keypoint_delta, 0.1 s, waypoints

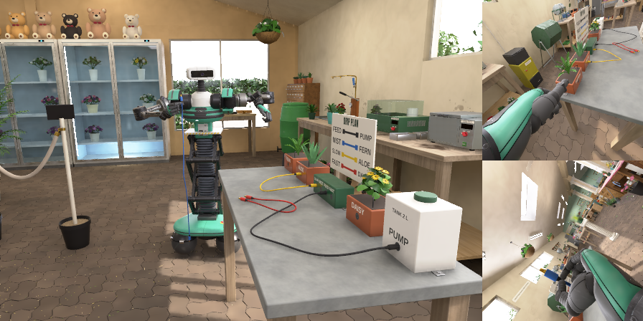R -354 76 2055, 92 -30 -26, -28 -4 -96, 0, tips 17 36 107, 19 52 109, 7 45 62, -11 44 56, -22 42 50. L 129 227 2199, -23 93 -30, -79 0 61, 0, tips 65 -96 80, 22 -56 84, 5 -57 88, -12 -53 84, -29 -50 73. Base. Camera 1324, 0 21 98, 100 2 0

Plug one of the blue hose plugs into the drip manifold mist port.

R495496500501503501498503492t503524483i505480483m500500500r501500500l501500500 L500500500t500500500i500499500m500500500r500500500l500501500 B500500500
